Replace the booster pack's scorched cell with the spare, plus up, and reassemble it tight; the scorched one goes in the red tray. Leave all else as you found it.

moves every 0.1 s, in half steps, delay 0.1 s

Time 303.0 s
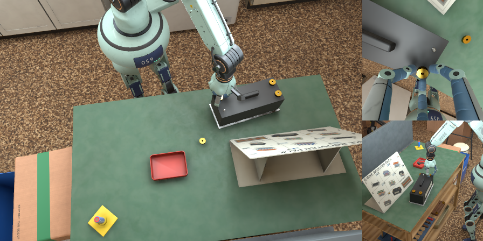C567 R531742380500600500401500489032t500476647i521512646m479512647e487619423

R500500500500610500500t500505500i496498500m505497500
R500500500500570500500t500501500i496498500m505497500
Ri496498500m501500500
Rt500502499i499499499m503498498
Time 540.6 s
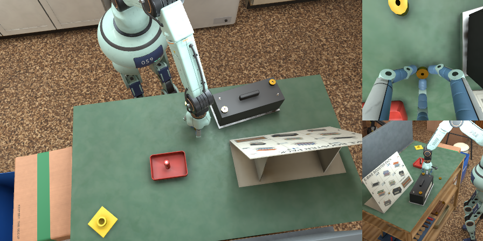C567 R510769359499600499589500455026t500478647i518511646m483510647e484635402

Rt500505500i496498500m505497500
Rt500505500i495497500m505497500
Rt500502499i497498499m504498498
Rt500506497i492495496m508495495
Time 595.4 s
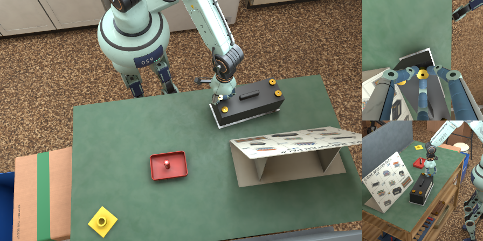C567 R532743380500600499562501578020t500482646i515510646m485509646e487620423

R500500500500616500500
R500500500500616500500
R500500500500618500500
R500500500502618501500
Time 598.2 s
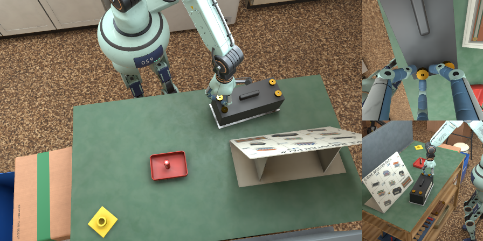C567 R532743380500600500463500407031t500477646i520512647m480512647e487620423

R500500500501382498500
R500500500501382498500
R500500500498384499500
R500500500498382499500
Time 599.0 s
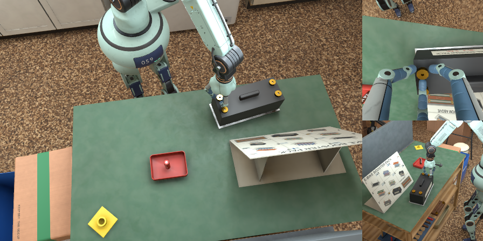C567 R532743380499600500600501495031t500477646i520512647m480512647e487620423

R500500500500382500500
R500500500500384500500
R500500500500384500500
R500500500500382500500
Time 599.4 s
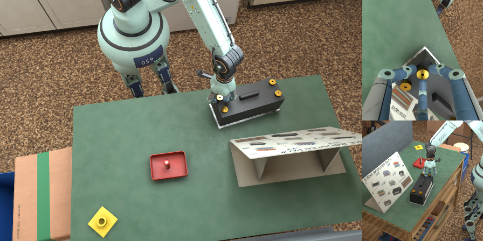C567 R532743380499600500566500576031t500477646i520512647m480512647e487620423

R500500500498384499500
R500500500498384499500t500504500i496497500m504497500
R500500500500384500500
R500500500500390500500t500504500i496498500m504497500
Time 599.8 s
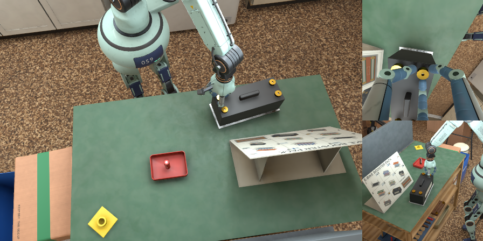C567 R532743380500600500483500599028t500478646i519511647m481511647e487620423

R500500500500432500500t500504500i495498500m505498500
R500500500500476500500t500504501i499500500m505498500
Rt500501499i497498498m503499498
Rt500505497i492494495m508496495
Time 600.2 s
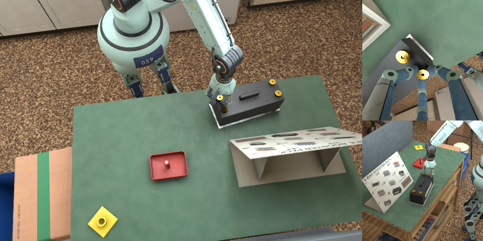C567 R532743380500600500444500583022t500481647i517511648m484509648e487620423

R500502500500508500500t500509495i486491492m513493492
R500500500500550500500t500515492i480488488m520489488
R500498500500594500500t500516492i478487487m522488487
R500498500500614500500t500517491i476487485m523487485
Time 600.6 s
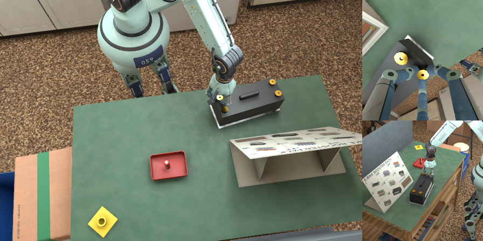C567 R532743380500600500468500595019t500482646i516508646m485509646e487620423

R500498500500618500500t500519490i474487483m525485483
R500498500500616500500t500522488i471486480m527483480
R500498500500618500500t500523487i470486479m529482478
R500498500500618500500
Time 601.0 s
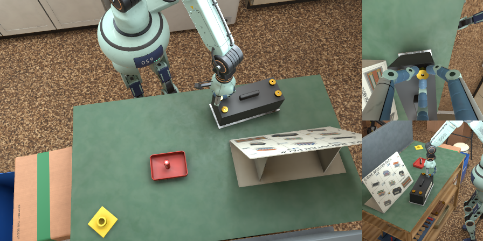C567 R531743380500600500544500590018t500483645i516508646m485509646e487620423

R500498500502618501500t500522487
R500498500502618501500
R500498500500616500500
R500498500500618500500
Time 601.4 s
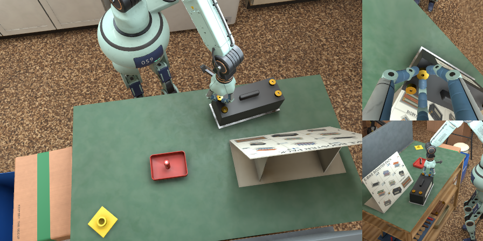C567 R531743380499600500599501511018t500483645i516508646m485509646e487620423

R500498500501616498500
R500498500500618500500
R500498500500618500500
R500498500500616500500
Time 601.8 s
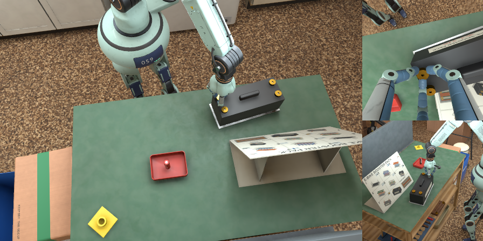C567 R531743380500600500578500437018t500483645i516508646m485509646e487620423

R500498500500618500500i470487479m528481478
R500498500500618500500
R500498500501616498500
R498498499501616498500
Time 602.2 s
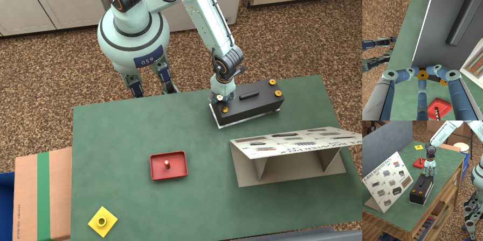C567 R532743380500600500500500400018t500483645i515508646m485508646e487620423

R498498499500620500500
R500498500500616500500
R499498502500618500500
R499498502500616500500
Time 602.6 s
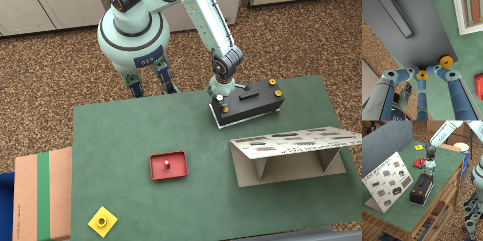C567 R532744380500600500422500438018t500483645i514509646m484508646e487620423

R499500502500618500500t500517491i477489486m523487485
R499498502500618500500t500506497i492496496m508495496
R500498500502600501500t500499500i501500500m499500500
R500500500500516500500t500497500i502502500m497501500
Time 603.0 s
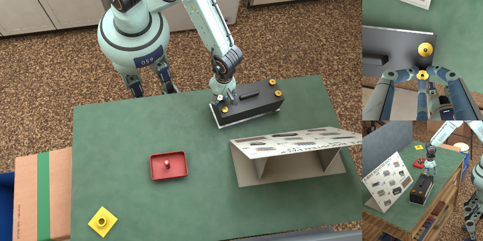C567 R531743380500600499403500523019t500483645i515509646m484508646e487620423

R500500500500430500500t500496500i502502500m497501500
R502500501500390500500
R500500500500382500500
R500500500500382500500i502501500m499501500
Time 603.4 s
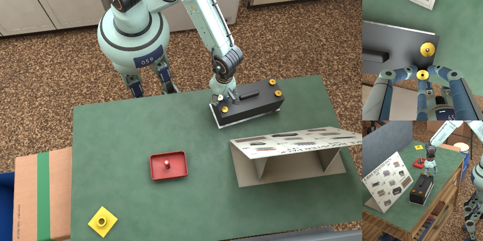C567 R532743380500600500400500493026t500479646i517511646m481509646e487620423

R500500500500384500500m499501500
R500500500500384500500i502501500m499502500
R500500500500384500500t500499501
R500500500501384498500t500498501
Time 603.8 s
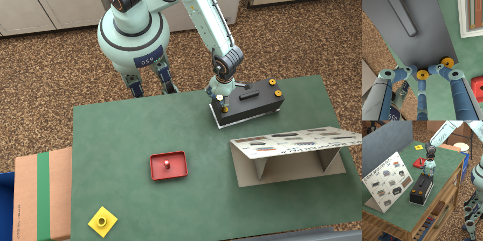C567 R532743380500600500443500418029t500478646i519512646m480510646e487620423

R500500500501380498500i501500500
R498500499500382500500
R500500500498382499500
R500500500498384499500
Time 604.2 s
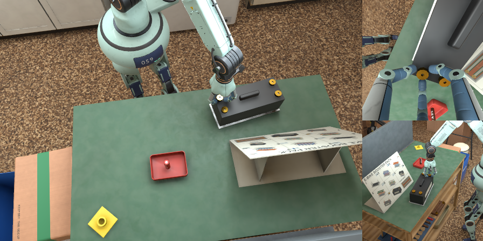C567 R531743380500600500540500408031t500476647i520512646m480511646e487620423

R500500500500384500500
R500500500500382500500
R500500500500382500500
R500500500499384502500
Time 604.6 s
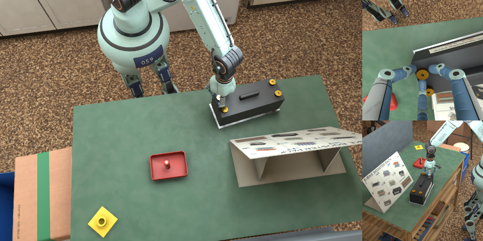C567 R532743380500600500593500463031t500476647i520512646m480511646e487620423

R500500500499384502500
R500500500500382500500m500501500
R500500500500384500500
R500500500498382499500
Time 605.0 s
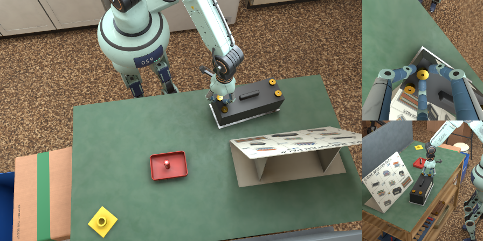C567 R531743380499600500581501559031t500476647i520512646m480512646e487620423

R500500500498384499500
R500500500500382500500
R500500500500384500500t500505500i496498500m504497500
R500500500500382500500
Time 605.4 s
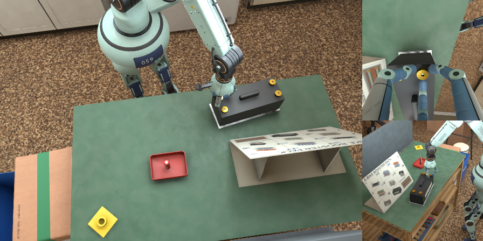C567 R531743380500600500516500599031t500476647i520512646m480512646e487620423

R500500500500390500500t500505500
R500500500500434500500t500505500i496498500m504498500
R500500500500478500500t500501500i496498500m504498500
Ri499499500m500501500
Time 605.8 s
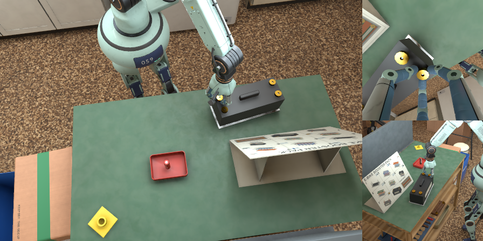C567 R532743380500600500446500584023t500481647i517510646m483509647e487620423

Rt500510495i489493494m512494494
Rt500520490i478487486m523487485
R500500500500508500500t500521489i477486485m524486484
R500498500500550500500t500518491i479488487m522488487
R499498502500594500500m521488487
